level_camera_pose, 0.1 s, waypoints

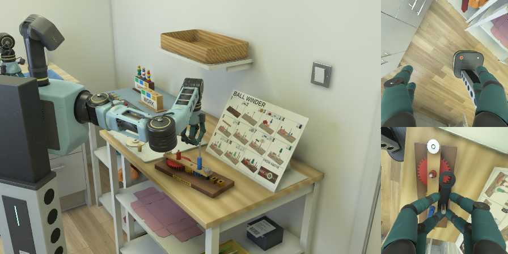R 13 680 1435, 1 100 1, 62 -1 78, 15, tips 19 -15 131, 19 16 131, -19 7 131, -19 -6 131. L -797 574 1744, 0 100 0, 94 0 -34, 112, tips 19 66 131, 19 -66 131, -19 -66 131, -19 66 131. Base. Camera 1620, 0 40 92, 100 0 0
R503670609501600501562499578015t500500500i500500500m500500500r500500500 L301643686500600500594500466112t500500500i500500500m500500500r500500500 B500500500

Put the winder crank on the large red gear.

R503671608501600501559499580000t500502499i500496499m500497499r500503499 L300644686
